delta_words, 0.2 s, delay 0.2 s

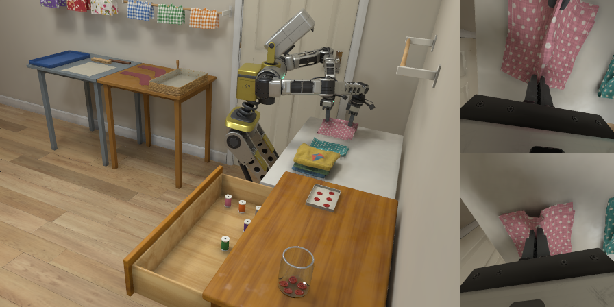R 710 822 1990, -8 100 4, -40 0 -92, 3. L 594 821 2040, 8 100 -3, -40 0 -92, 3. Base. Camera 1644, 2 46 89, 100 -5 0

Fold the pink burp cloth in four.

R right 2 up 33 away 3 tipaway 0 close 2 L right 2 up 33 away 4 tipaway 0 close 3 B500500500
